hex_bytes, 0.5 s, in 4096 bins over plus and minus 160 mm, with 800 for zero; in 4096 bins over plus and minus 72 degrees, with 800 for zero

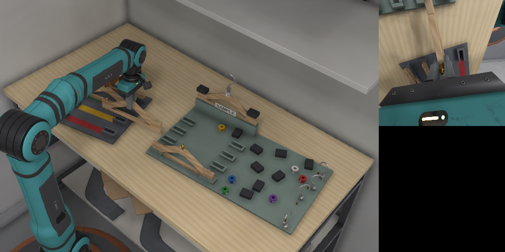R -183 1246 1398, -5 100 -8, -50 -9 -86, 11. Camera 1376, 2 69 72, 100 -3 0

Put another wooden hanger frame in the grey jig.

23B7F08677C28007D5FFC
